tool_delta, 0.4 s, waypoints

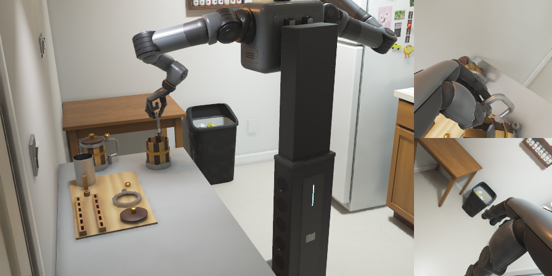R 530 261 2216, 0 100 0, -49 0 87, 96, tips 17 -13 122, 29 106 123, 6 107 125, -18 107 121. L -239 573 1894, 0 100 -1, 100 0 -1, 6, tips 17 -38 121, 25 -60 124, 6 -61 123, -13 -42 57. Base. Camera 1603, -1 34 94, 100 3 0

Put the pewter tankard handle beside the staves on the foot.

R501499500 L500501560500501501494t506465479i498521491m500518491r500501501 B500500500
